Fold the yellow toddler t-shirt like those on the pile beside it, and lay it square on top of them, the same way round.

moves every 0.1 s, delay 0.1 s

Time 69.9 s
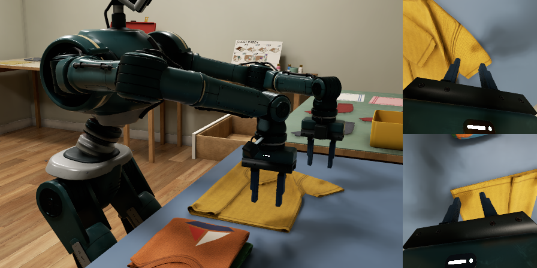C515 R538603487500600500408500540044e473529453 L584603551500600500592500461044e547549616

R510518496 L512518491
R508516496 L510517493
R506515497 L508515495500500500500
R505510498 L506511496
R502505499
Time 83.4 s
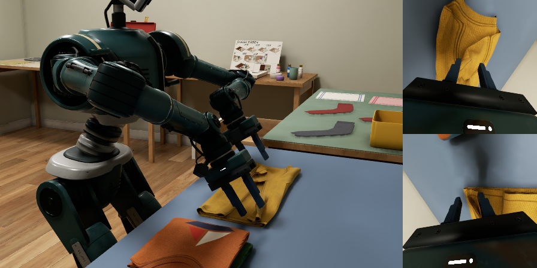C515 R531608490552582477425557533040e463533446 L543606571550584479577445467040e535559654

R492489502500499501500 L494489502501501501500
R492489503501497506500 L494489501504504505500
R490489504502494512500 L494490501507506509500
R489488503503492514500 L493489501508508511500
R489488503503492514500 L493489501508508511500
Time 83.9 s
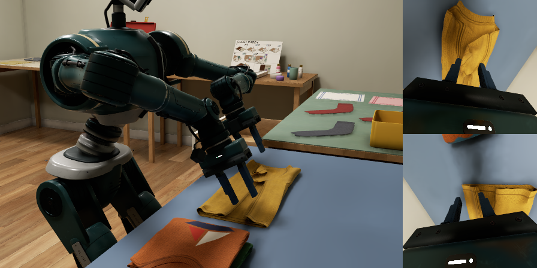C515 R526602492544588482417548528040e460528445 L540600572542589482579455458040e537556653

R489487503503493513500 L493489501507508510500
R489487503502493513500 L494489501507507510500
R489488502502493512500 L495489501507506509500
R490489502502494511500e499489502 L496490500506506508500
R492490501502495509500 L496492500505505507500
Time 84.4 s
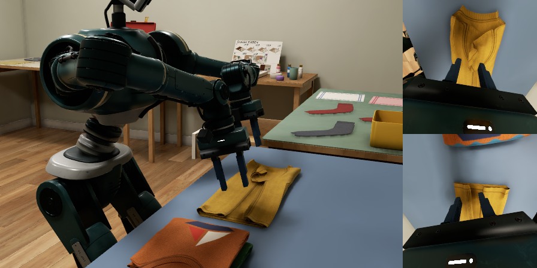C515 R520595494525596491405526518040e458522445 L536594572523597489579475443040e540551651

R493492500501496508500 L497493500505504506500
R496495500 L499496500503503503500
R499498500500499502500 L500499500
hold
hold
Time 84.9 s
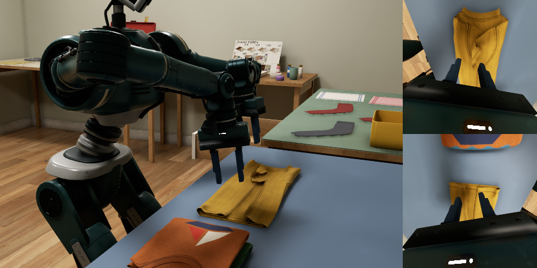C515 R518592494516598493402517513040e458519446 L535592572516598493577483438040e541549648

L506501497501507501469
L511502494503514501500
L514503493503517501500
L513504493503517502500
L512505494503517502500
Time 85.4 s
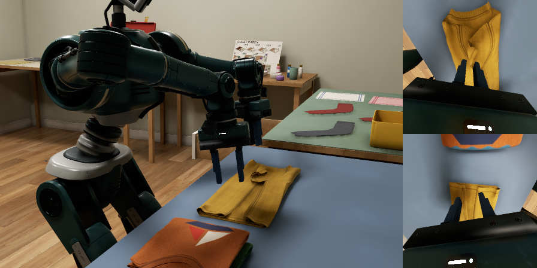C515 R518592494516598493402517513040e458519446 L540593570513599493564486424013e542549647

L512505494503517501500
L512506494502517501500
L511506494502517501500
L510507495503517501500
L510507495503518501500
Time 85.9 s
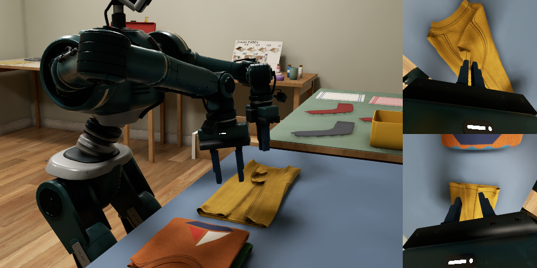C515 R518592494516598493402517513040e458519446 L546596567508599494537492408008e543549644

L509507495503518502500
L509507496503517502500
L508508496503517501500e502499495
L507508497502517501500e502498494
L507509497502516501500
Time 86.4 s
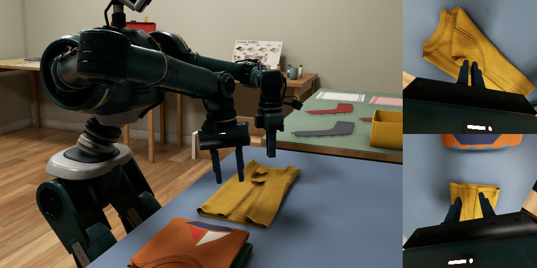C515 R518592494516598493402517513040e458519446 L551600564504600497506497400008e544549640

L506510497502515501500
R500500500 L506512497501513501500
L506515498501512501500
L506516498501512501500
L505516498501512501500
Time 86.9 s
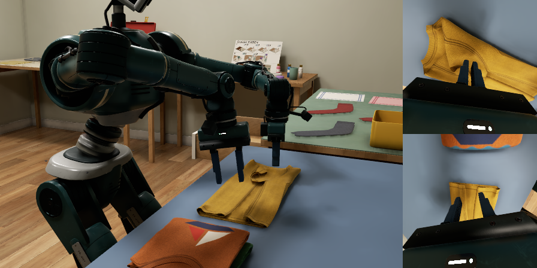C515 R518592494516598493402517513040e458519446 L554606563502600499481500402008e544550637

L504514498501511501500
L503512499501511501500
L502507499500509501500
L499503500500507500500
L495501502
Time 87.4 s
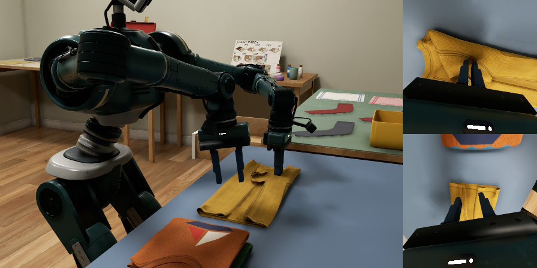C515 R518592494516598493402517513040e458519446 L556612562500600500462500407008e544553635

L492500504500501500500
L490500505
L488500505
L488500505
L488500505
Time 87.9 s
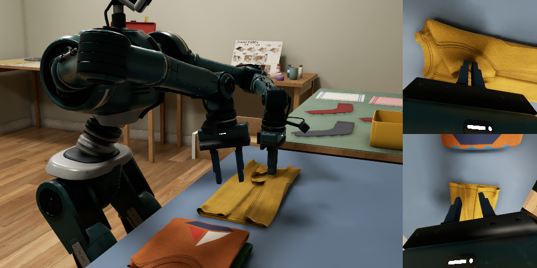C515 R518592494516598493402517513040e458519446 L551612564500600500460500408008e544553638

L489499505
L490499504
L492498503
L492497504
L491497504
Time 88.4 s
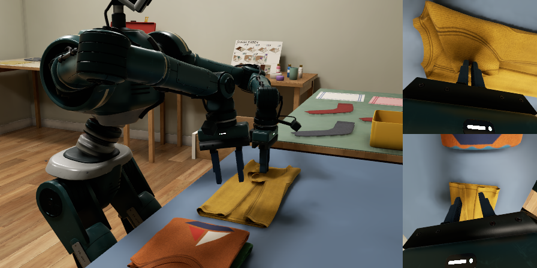C515 R518592494516598493402517513040e458519446 L546612567500600500460500408008e543553640

L491497504
L490498504
L489498505
L487498506
L486498507
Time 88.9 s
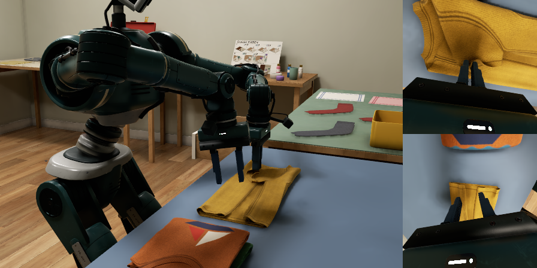C515 R518592494516598493402517513040e458519446 L540610569500600500460500408008e542553643

L486499507
L487499506
L489499504500500500500
L491498503
L494495501
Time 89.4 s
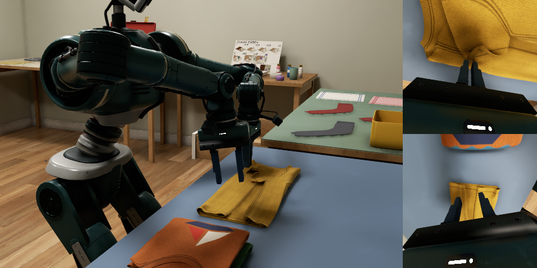C515 R518592494516598493402517513040e458519446 L533610572500600500460500408008e541553646

L496492499e502493499
L496488498
L497485498
L497482498
L498481498
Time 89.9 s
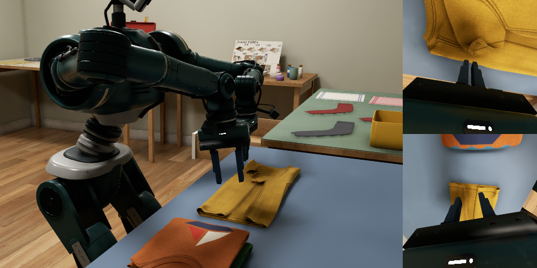C515 R518592494516598493402517513040e458519446 L531604572500600500460500408008e542550645

L499488499
L500496499
hold
L500500500
R500500500500500500504 L502500500500500500508
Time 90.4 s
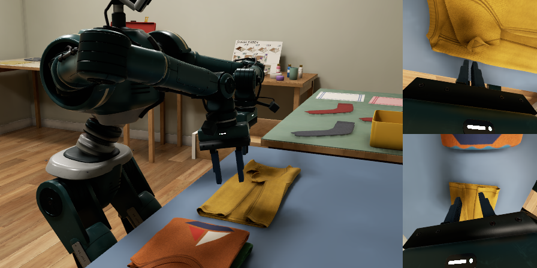C515 R518592494516598493402517513040e458519446 L531600571500600500460500408008e543548644

R499500501500498500500 L510500496
R499501501500496500500 L520501492
R499501501499494500500 L524503490
R499501501499493500500 L523504491
R498501502499493501500 L520504492
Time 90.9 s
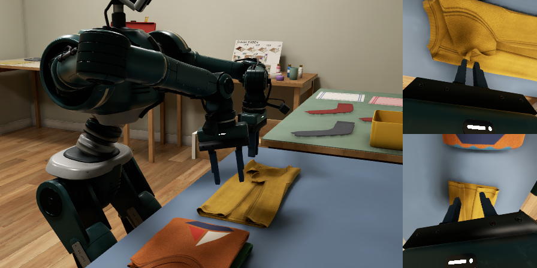C515 R517592494516598493402517507044e458519445 L539600568499600500460500408016e543548642

R498501502499493501500 L518505492499500499500
R498501502499492501500 L515506493
R498501502499491500500 L513507495
R497501502498491500500 L512509495
R497501502498491501500 L511512495500500500500
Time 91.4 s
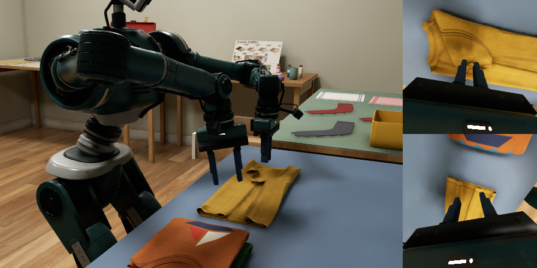C515 R516593495517598493402516492044e458519445 L547603564500600499460500408016e544549639

R498501502498490501500 L510515496
R498501502499490501500 L509516497
R497502502499490501500 L506515497
R497502502499490501500 L504512498
R497502502498489501500 L501506499
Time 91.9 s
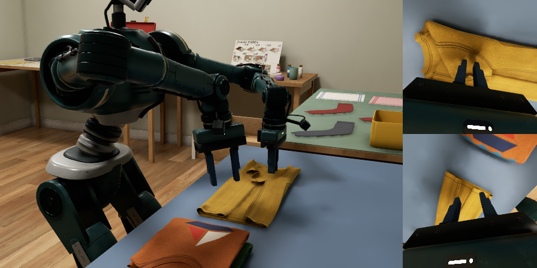C515 R515594496516598493404514474044e458519445 L552611562500600500460500408016e544553636

R497501503498489501500 L498502500
R497501503498489501500 L494501502
R497501503498489500500e500496501 L490501503
R497502502498488500500 L487500504
R498501502499489501500 L486500505
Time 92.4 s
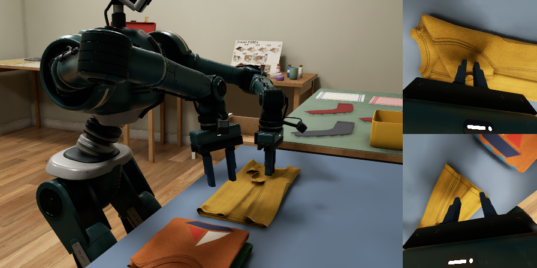C515 R513594498516598493412511454044e458519446 L549612563500600499460500408016e544554637

R497501503499489501500 L486500505
R497502503498489501500 L486500504
R497502503498489501500 L487500504
R497502502498489501500 L488500504
R497501502498489501500 L488500505e499498504
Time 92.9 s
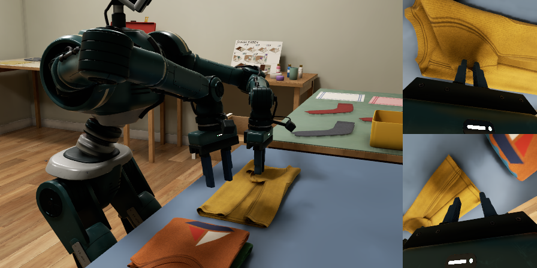C515 R512595499516598493423508437044e458519446 L542612566500600500460500408016e543554640

R497501502498489501500 L488500505e499498504
R497501502499490501500 L489500505e499499504
R498501503499490500500 L489500504
R498501502499490500500 L489500503
R497501502498490501500 L490500503
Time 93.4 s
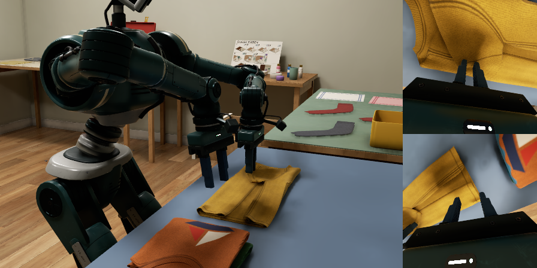C515 R510596500517598493437505423044e459519446 L536612568500600500460500408016e542554642

R497502502498491501500 L491500502500500500500
R498502502499492501500 L493499501
R498501502499492501500 L493497500
R498501501499492500500 L494494498
R498501502499493500500 L495489497
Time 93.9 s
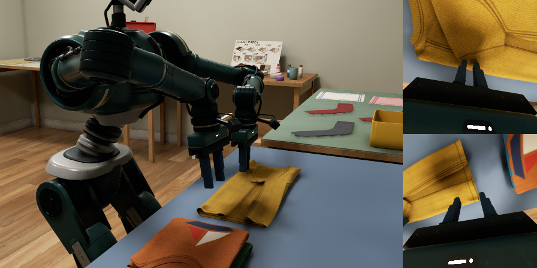C515 R509597501516599493450502413044e459519446 L531611569500600500460500408016e542554642

R498501502499494501500 L495485497
R499500502499494501500 L495482496
R499500501499494500500 L496483496
L498489497
hold
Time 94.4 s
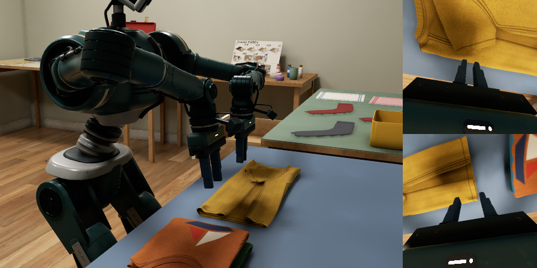C515 R508597502516598493460500408044e459519446 L529604567500600500460500408016e543552640

hold
hold
L505499493500500500528
L510497485
L514495480500500501500
R500501500 L515495478
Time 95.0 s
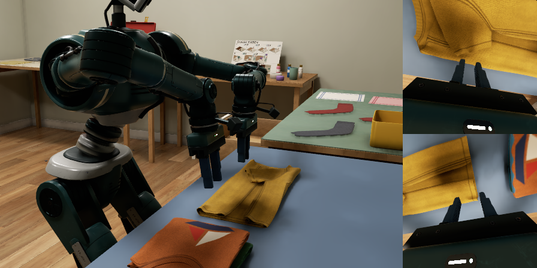C515 R508597502516598493460500408044e459519446 L531603564500600500460500408029e544551637

L515495476
R500501500 L515496474500500500500
R500501500 L515496472500500501500
Re501497501 L515495471
R500502501 L513495470500500501500
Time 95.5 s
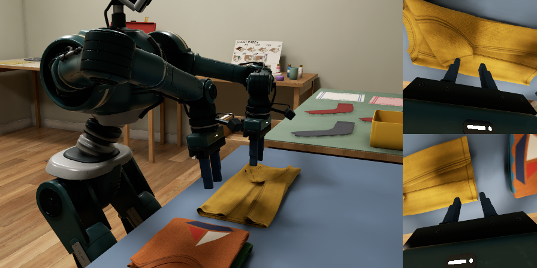C515 R508597502516598493460500408044e459519446 L539600551499600500460500408044e547550624

L511496469
R500503500 L508498469501500501500
R500502500 L506498469
R500502500 L502499469
R500502501 L498499470500500500500
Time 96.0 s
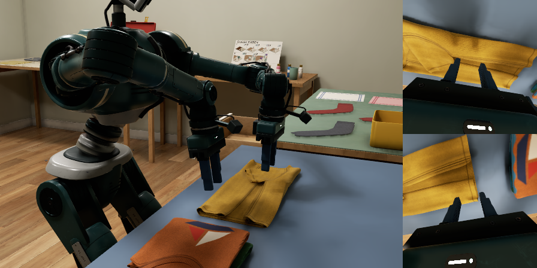C515 R508598502516598493460500408044e460519447 L545598534497600501460500408044e546549607

R500503501 L495500468500500501500
R500503500 L492500466500500501500
R500504500 L490501465500500501500
R500504501 L488501463500500501500
R500505501 L487502464500500501500
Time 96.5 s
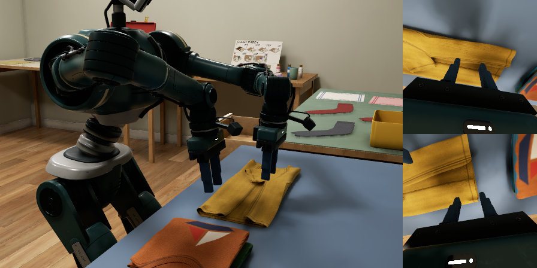C515 R508600502516598493460500408044e461519447 L542598517495600502460500408044e541548590

R500505500 L487502468500500501500
R499505500 L489502473
R500505501 L490502476500500501500
R500506501 L491503481
R500506501 L493505485
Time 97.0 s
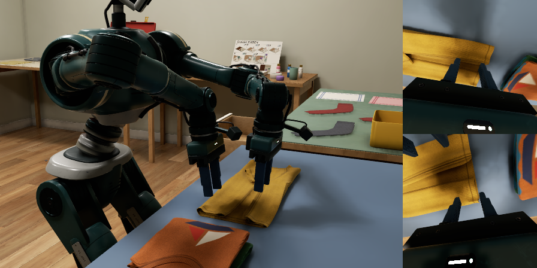C515 R508602503516598493460500408044e462521447 L536599500494600502460500408044e532547573

R499507501 L495508489
R500507500 L495511490
R500507500 L496513492
R500507501 L496513493
R500507501 L498512495
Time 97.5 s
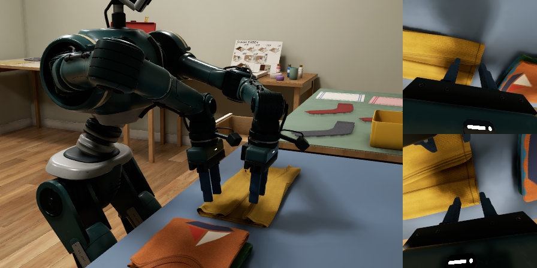C515 R508606503516598493460500408044e463523447 L533604494493600502460499408044e526548566

R500505500 L498511496
R500503500 L499507499
R500501500
hold
hold
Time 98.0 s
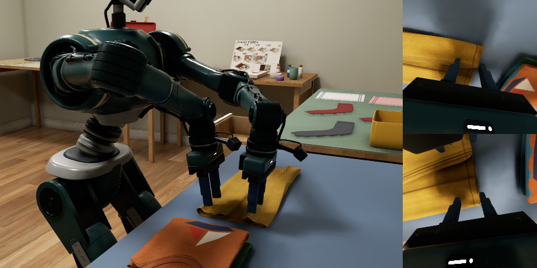C515 R508608503516598493460500408044e464524448 L533608492494600502460499408044e524550565

hold
R500502500 L501502500
R501504501 L502504500501500500500
R501505501499500501500 L502506500
R501505501 L501506500
R501505502 L502506501
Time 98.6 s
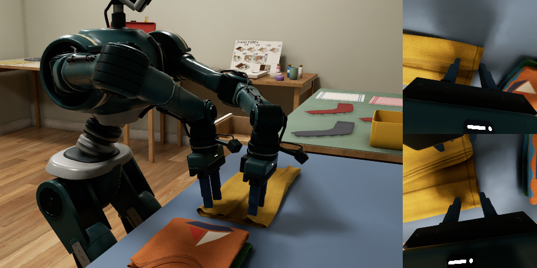C515 R509610503516598493460499408044e465525448 L533610492494600503460500408044e523551564

R501506502 L502506501
R501505501 L502506501
R502505501 L502505501
R502505501 L502505501
R501504501 L501504500
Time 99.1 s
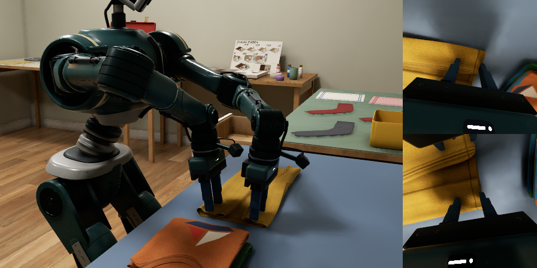C515 R509613504515599493460499408044e466527449 L534613493494600503460500408044e523552564

hold
hold
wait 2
R500501500 L500502500
R500503500 L500503500
R501504500 L500504501
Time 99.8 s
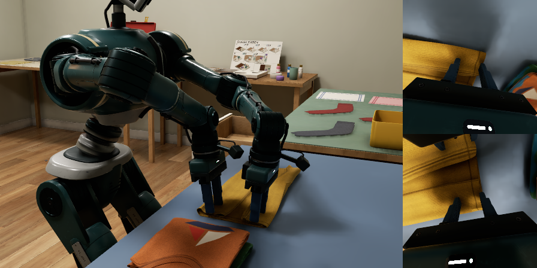C515 R509614504516599493460499408044e467527449 L535614493494600503460500408044e523553564

R501503500 L500504500
R501503500 L500504500
R500503499 L499504500
R500503499 L500504500
L500505500
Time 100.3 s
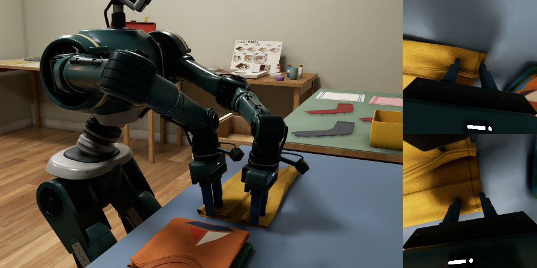C515 R510615504516599493460499408044e467528449 L534616493494600503460500408044e522554564

R501503500
hold
R500503499
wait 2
R500504499500500500494 L500504501501500500493
hold
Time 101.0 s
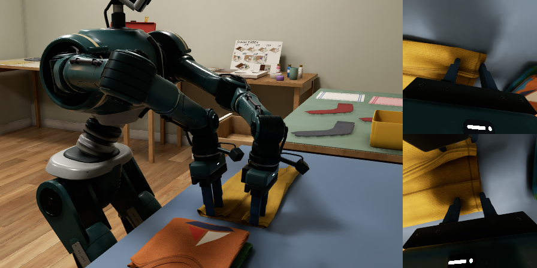C515 R510615505516598493460500408044e467528449 L534616493494600502460500408044e522554564

R500503499
hold
R500503499500500501493 L500503500501500501494
hold
L500504501
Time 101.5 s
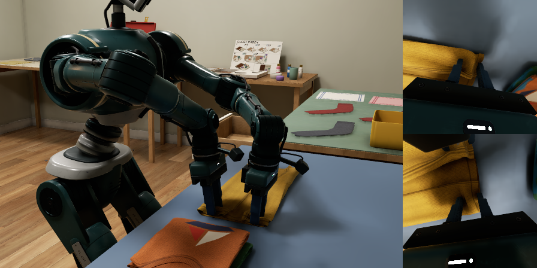C515 R510615505516599493460500408031e467528449 L534616493494600503460500408032e522554564

hold
R500504499500500500494 L500504501500500500494
hold
hold
R500503499
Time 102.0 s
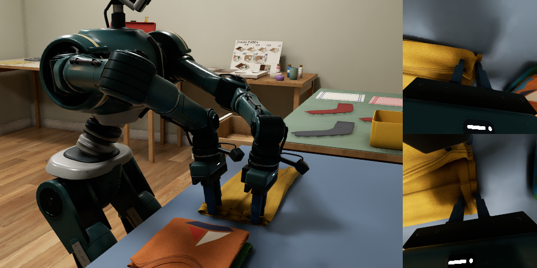C515 R510615504516599493460500408026e467528449 L534616493494600503460500408027e522554564

R500503499500500500494 L501504500501500500493
hold
hold
hold
R500504499500500501493 L500504501500500500494
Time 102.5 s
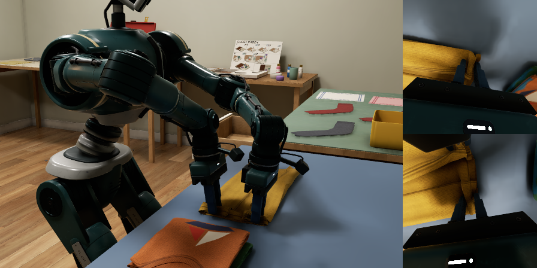C515 R510615504516598493460500408020e467528449 L534616493494600503460500408020e522554564

hold
hold
hold
R499503500499500500494 L501504501501500500494
hold
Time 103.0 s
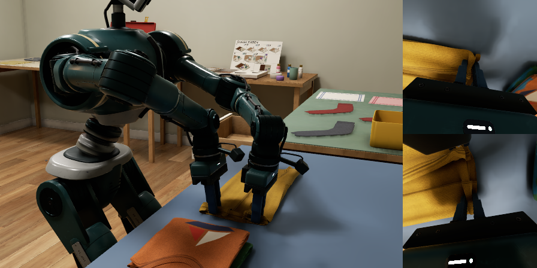C515 R510615504515599493460500408014e467528449 L534616493494600503460500408015e522554564

R500504499
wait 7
R499503499
hold
R500504499
hold
hold
hold
L500505501
hold
L501504501
hold
hold
hold
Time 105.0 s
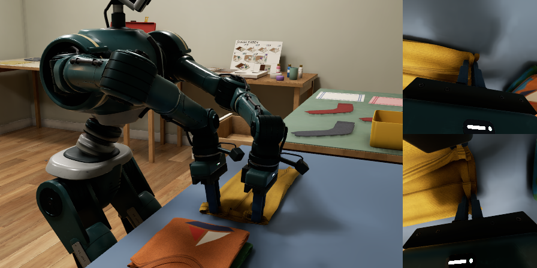C515 R510615505516598492460499408009e468528450 L534616493494600503460500408009e522554564

hold
R499503499
hold
R500504499
hold
hold
hold
hold
hold
hold
hold
hold
hold
hold
hold
R499503499
hold
R500504499
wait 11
R499503499
hold
R500504499
hold
hold
hold
hold
R499502499 L501503501
R499501499 L501501501
R500498500501500500500 L501499501
R500495500 L501496501
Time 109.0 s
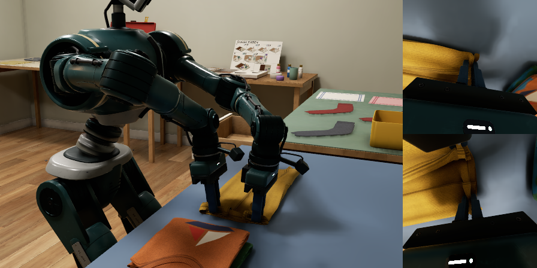C515 R510615504516598492460499408008e467528449 L534616493494600503460500408009e522554564

R500493500 L501493501
R501491501 L501490502
R501489502 L501488503
R501487503 L502486503
R502484504 L502484504
